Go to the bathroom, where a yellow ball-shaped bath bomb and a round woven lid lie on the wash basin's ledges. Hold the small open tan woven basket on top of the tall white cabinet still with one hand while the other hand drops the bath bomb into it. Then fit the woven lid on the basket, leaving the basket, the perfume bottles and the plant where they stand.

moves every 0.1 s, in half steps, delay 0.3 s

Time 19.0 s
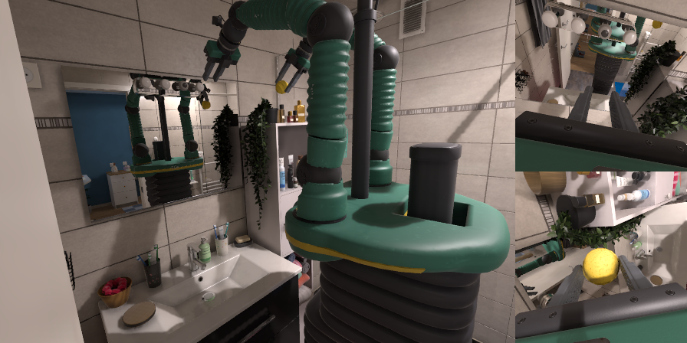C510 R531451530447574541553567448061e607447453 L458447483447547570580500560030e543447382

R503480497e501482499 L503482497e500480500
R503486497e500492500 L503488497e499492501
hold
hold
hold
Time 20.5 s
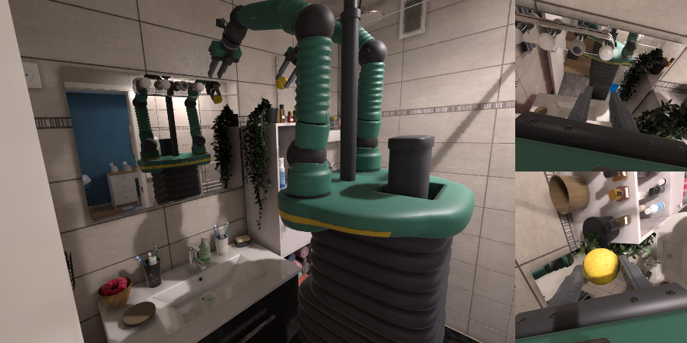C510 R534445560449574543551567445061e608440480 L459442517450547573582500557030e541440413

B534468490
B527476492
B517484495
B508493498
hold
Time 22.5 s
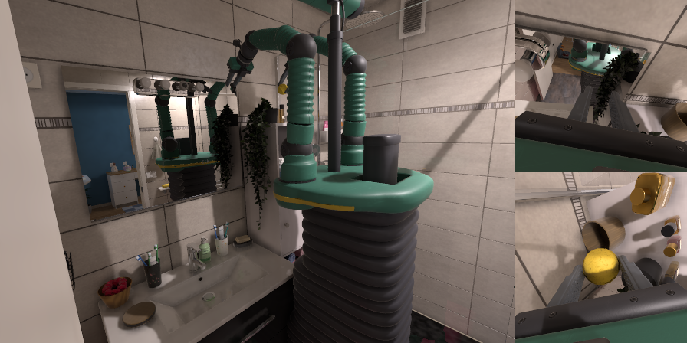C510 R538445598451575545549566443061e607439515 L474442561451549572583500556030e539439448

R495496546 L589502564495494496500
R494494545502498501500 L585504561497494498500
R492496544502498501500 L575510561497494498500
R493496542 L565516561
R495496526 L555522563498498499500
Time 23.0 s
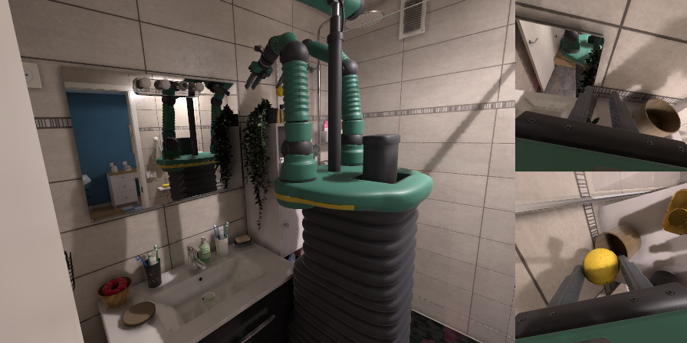C510 R537446613449574544550566445061e603440528 L496444580449554567579500561030e534440463

L548528563
L539534559
L531538556
L525540556
L522538554
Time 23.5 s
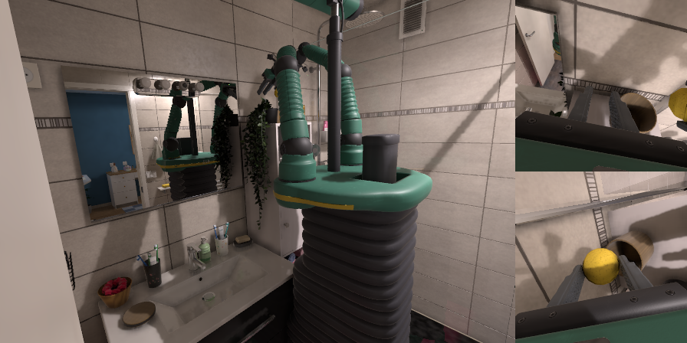C510 R535446620449574544550567445061e601441535 L510451598448556564578500563030e532445484

L514524535
hold
R499496494500498500500
hold
L500496490
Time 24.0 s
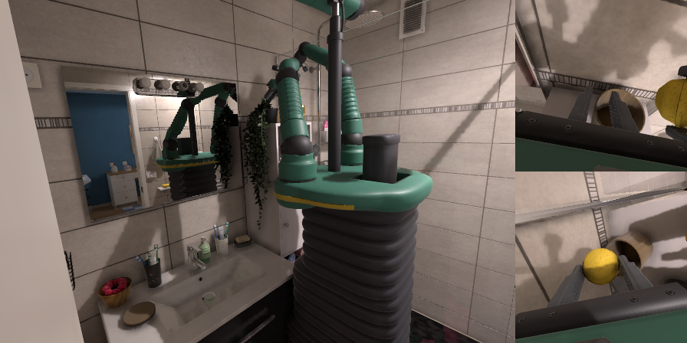C510 R536446620449574544550567445061e602441534 L514460610448556564578500563030e534451495

hold
hold
hold
hold
L499494494
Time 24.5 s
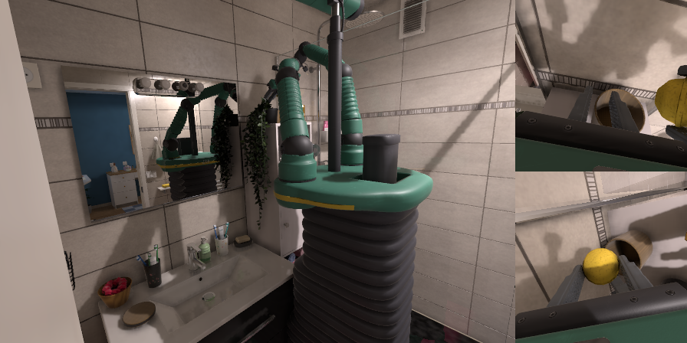C510 R536446619449574543551567445061e601441535 L514459609448556565578500562030e533451494

hold
hold
hold
hold
hold
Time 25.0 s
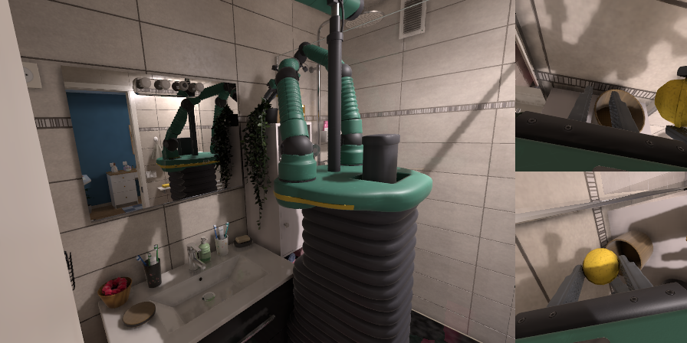C510 R536446620449574543551567445061e601441535 L514459610448556565578500562030e533451494

L493512502500498500500
L488526509
L487534510
L488532509501500498497
L492528504
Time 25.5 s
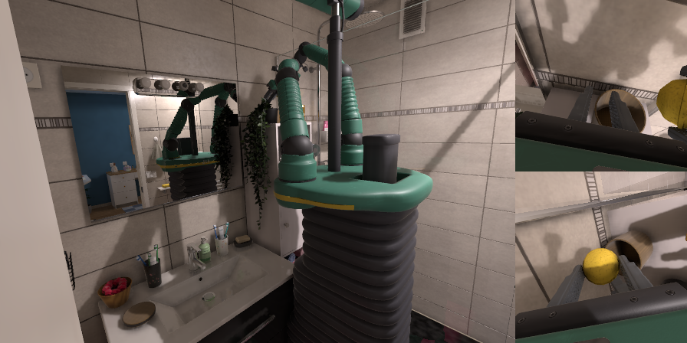C510 R536446620449574543551567445061e601441535 L513462611447556564578500563030e533451495

L496526499500500500496
L499526494500500500500
L500522493
L500512493
hold
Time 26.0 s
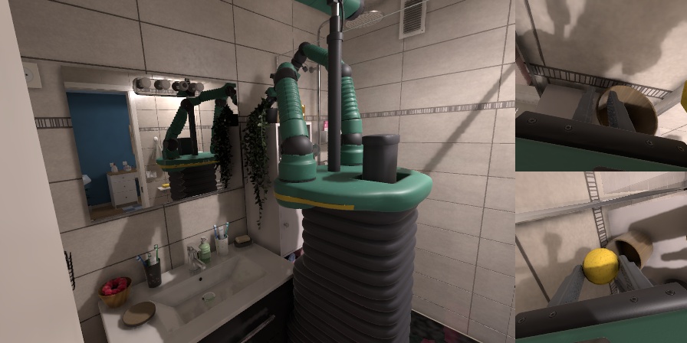C510 R535446620449574543551567445061e601441535 L511471613448556564577500563023e532451494

hold
L498498496500500500497
hold
L499496494500500500497
hold
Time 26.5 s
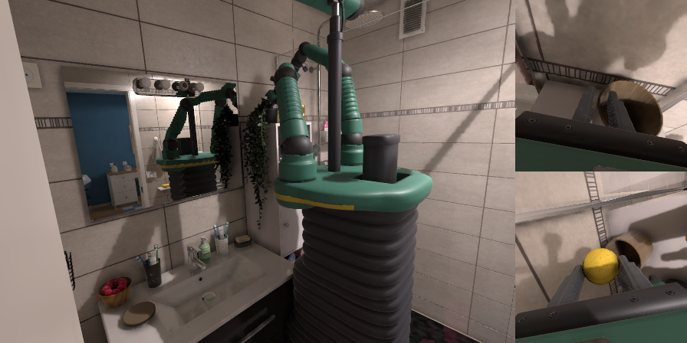C510 R536446620449574543551567445061e601441535 L511473613448556564578500563020e532450493

L502496494500500500497
hold
L499498494500500500497
hold
L499496494500500500497
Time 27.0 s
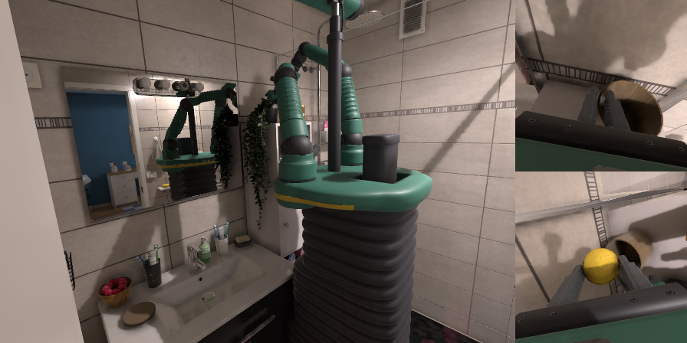C510 R536446620449574543551567445061e601441535 L511473613448556564578500563014e532450493

hold
L501496496500500500497
hold
hold
hold
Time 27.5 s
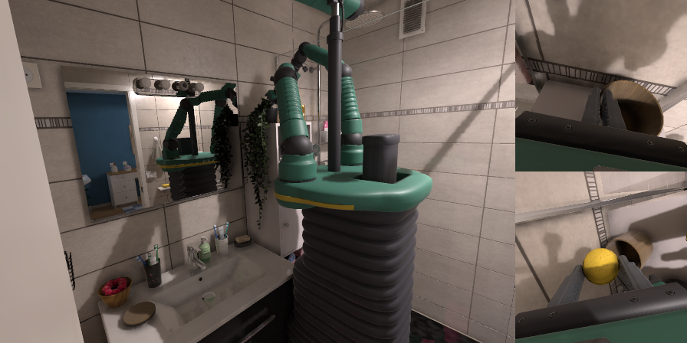C510 R536446620449574543551567445061e601441535 L511473613448556564577500563007e532450494

hold
hold
L499494492
hold
hold
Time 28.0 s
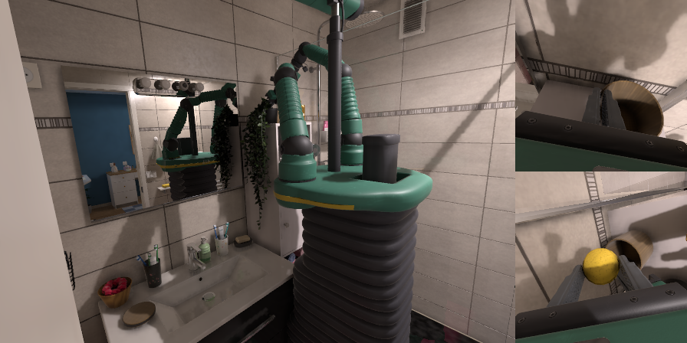C510 R536446620449574543551567445061e601441535 L511473613448556564577500563006e532451494

hold
R481508496498486493500
R462520497494472488500
R454530498492466487500 L500498497
R456534499493468490500
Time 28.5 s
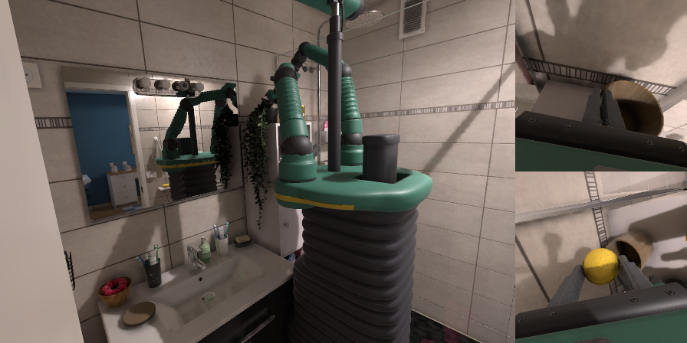C510 R534446620448575541554566447061e601442537 L511472612448556564577500563006e532450493

R464538498493474490500
R473542492494480491500
R484542488496484492500
R490538487498488493500
R494532488498488496500
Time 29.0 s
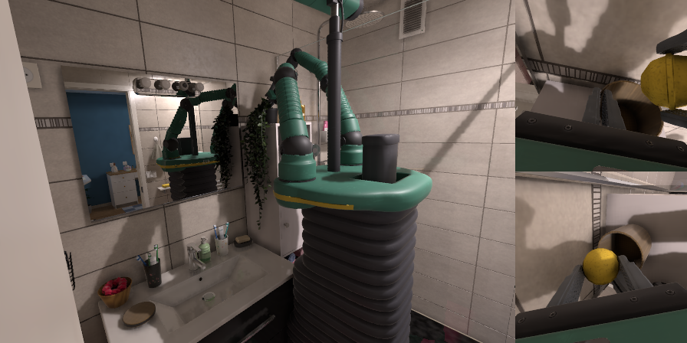C510 R524457621449583523572556459061e592448552 L511473613448556564577500563006e532450493

R494528491500488497500
R495524494500490500500
R496522492500490500500
R499512492
hold
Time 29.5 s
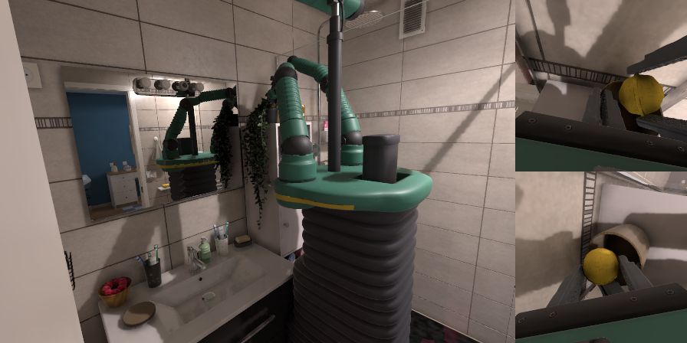C510 R522466619450585516578552467061e593448552 L511472613448556564577500563006e532450493

hold
hold
hold
hold
hold
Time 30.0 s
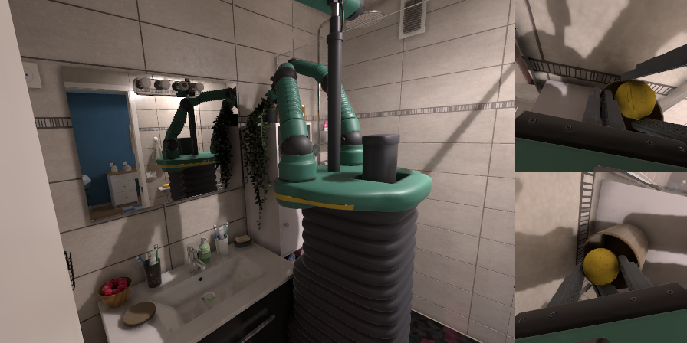C510 R522468619450585514579552469061e594447551 L511472613448556564577500563006e532450493

R499496494
hold
hold
R500496493500500500512
hold
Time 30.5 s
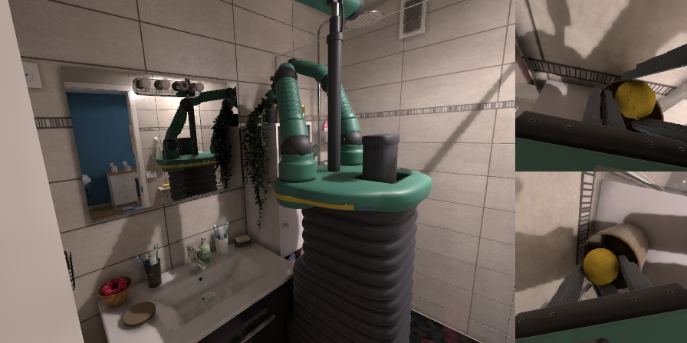C510 R522468619450585514579552469061e594447551 L511473613448556564577500563006e532450493

R499496494
hold
hold
hold
hold
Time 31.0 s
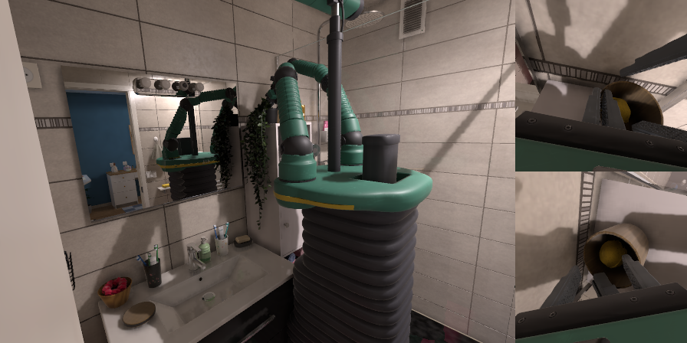C510 R522468619450585514579552469073e594447551 L511472613448556564577500563006e532450493

hold
R507478498502506504500 L501496496501500498518
R511458498502514507500 L499492494
R514446498505516506500 L498472489
R514448495506514505500 L496450482
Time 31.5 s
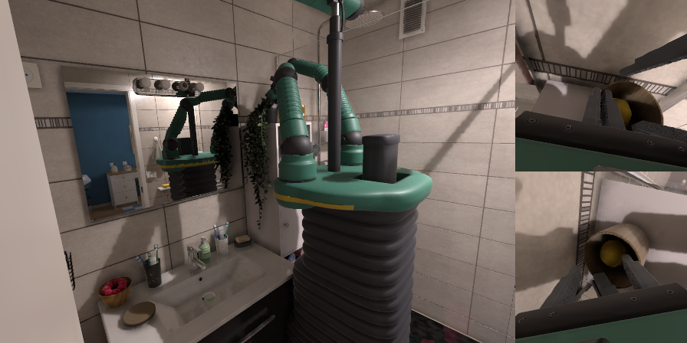C510 R522467619449585515578553467073e594447551 L511472613448556564577500563014e532450493

R515454494508508503500 L494438475
R514462491510502500507 L491436466
R512468487515492494500 L483434450
R513472482518486489505 L476434435
R511478478521480486500 L470436420502502501500
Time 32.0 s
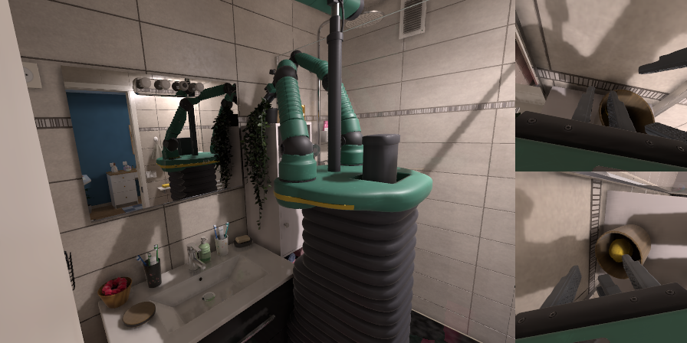C510 R526455619448581525573558464079e595446548 L510461609448556564578499563024e532449492

R511480476524476485505 L463440412
R512482474525476484500 L453450410502502501500
R515482474523476482505 L442462414502502501503
R515482476523476482500 L431476419503504502500
R513484480523474482506 L422486424503506502500
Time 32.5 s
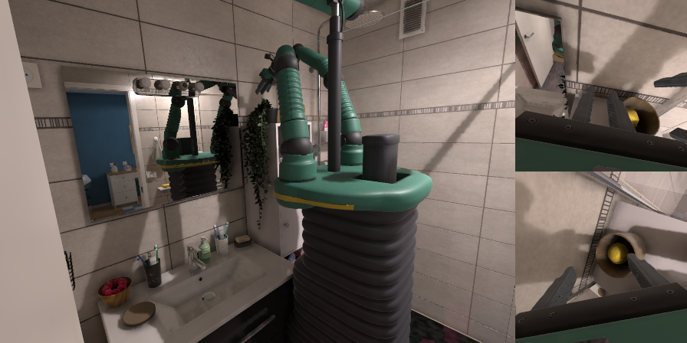C510 R529450615452582532584553489089e596444544 L502446590449555566579499562024e532442474

R513484482523474482500 L416492425503506502500
R513482480523476482505 L416492425503506502500
R513482480525476484500 L416494425505506504500
R514480478525476484505 L416494425505506504503
R514480478522476484500 L416494422505506504500
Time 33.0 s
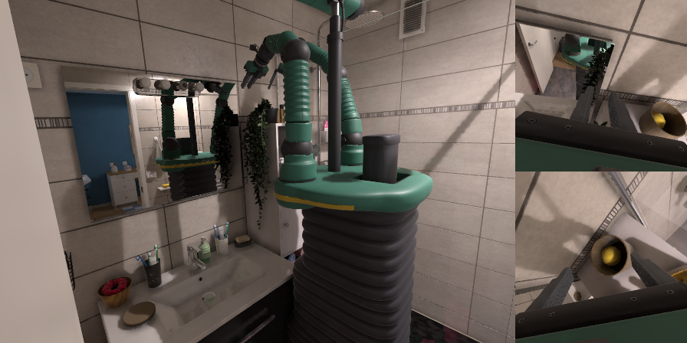C510 R533446611457581539590539519105e598442537 L482443570451551570582499558027e538439454

R513482480522476484500 L423492430505506504500
R510490487513484490500 L451494456503504502500
L482498481
R502498501500500500500
R503498502 L505498504
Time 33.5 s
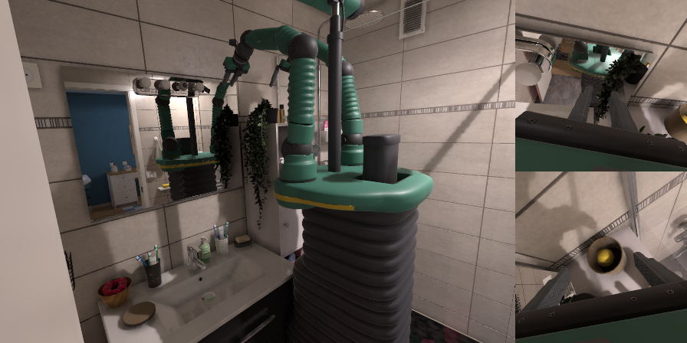C510 R536442606458578546588521543110e601440530 L463442553453546575585499553030e540440445

hold
B500502502
B501510509
B501521518
B501532528
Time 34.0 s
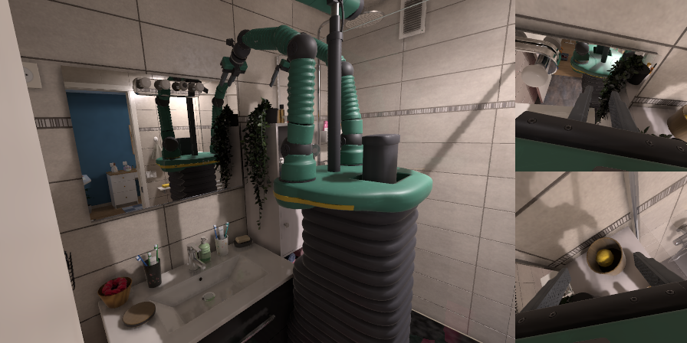C510 R535443607458579546588522543110e601440529 L463442553453547575585500553030e540440445

B501542536
B501551544
B500557550
B500562554
L502496487 B500565557
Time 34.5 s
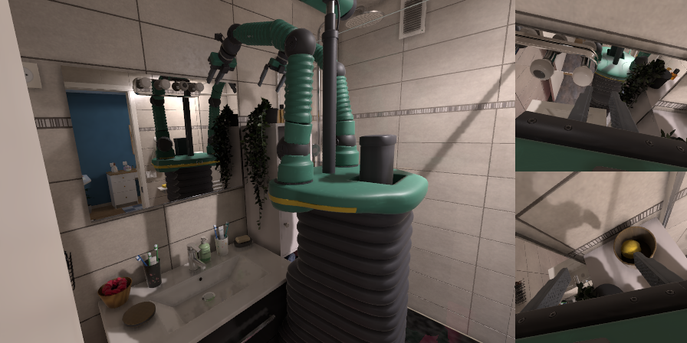C510 R508443589453579540582522553110e580440518 L442442528444547569578500563030e530440427

B500566558
B500564557
B500561555
B500557551
B500551545
